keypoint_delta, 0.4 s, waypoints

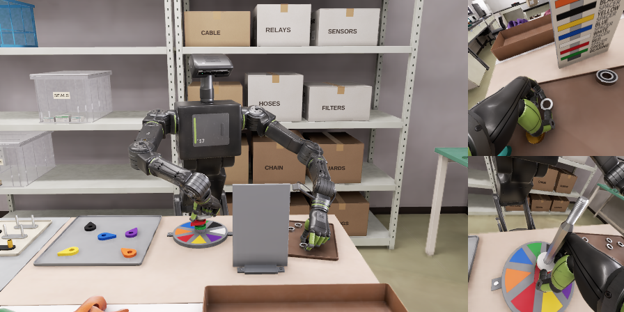R -126 575 1260, -30 93 23, 57 -1 82, 24, tips 16 20 107, 17 73 107, 6 45 62, -10 42 56, -22 42 51. L 234 641 1156, -38 93 -2, -4 1 100, 12, tips 17 -27 107, 18 -65 108, 6 -44 63, -10 -41 57, -22 -41 52. Base. Camera 642, 0 26 96, 100 0 0

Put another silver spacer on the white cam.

R500499501498499495503499503t498496501i499504500m500500500r500500500l500500500 L496480501500500488499501513t500493497i501509496m500499499r499497499l500500500 B500500500
